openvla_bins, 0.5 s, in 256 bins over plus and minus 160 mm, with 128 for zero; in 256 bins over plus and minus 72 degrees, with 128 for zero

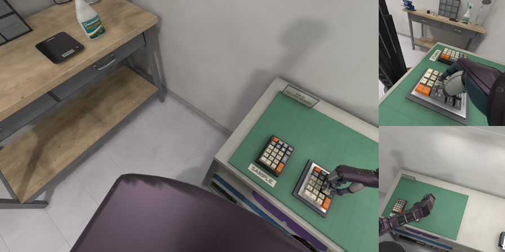R 436 198 490, -32 73 61, -75 -58 30, 3, tips 13 28 105, 13 51 106, 6 37 56, -8 35 50, -18 34 45. Base. Camera 587, 0 -46 -89

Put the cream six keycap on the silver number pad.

128 130 132 128 128 126 1 127 122 130 127 133 130 128 128 128 128 128 128 128 128 128 128 128 128
